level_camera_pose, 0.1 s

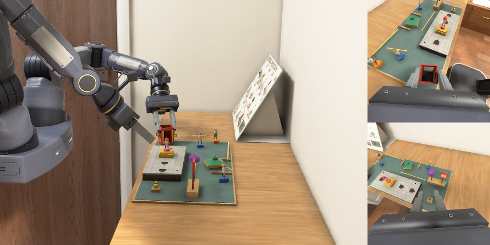R -91 385 1303, 66 71 26, 36 0 -93, 26. L -56 483 1741, 18 73 -66, -96 0 -26, 44. Base. Camera 550, 0 26 97, 100 -1 0
R477596576566571526536500407026 L486621685518573434404500474044 B500500500

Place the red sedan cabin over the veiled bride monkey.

L486621685518574435404500474041
